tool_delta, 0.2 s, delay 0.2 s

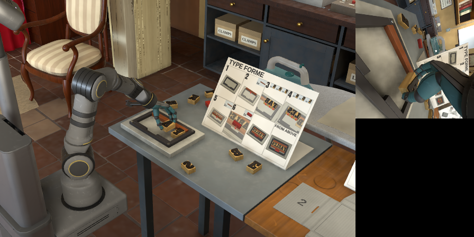R -45 977 1503, 29 91 -29, 71 -1 70, 45, tips 13 10 104, 18 67 105, 3 68 105. Base. Camera 1044, 0 53 84, 100 0 0

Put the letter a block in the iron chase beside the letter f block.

R508498519502499499485t501514498i500490499m500494499 B500500500
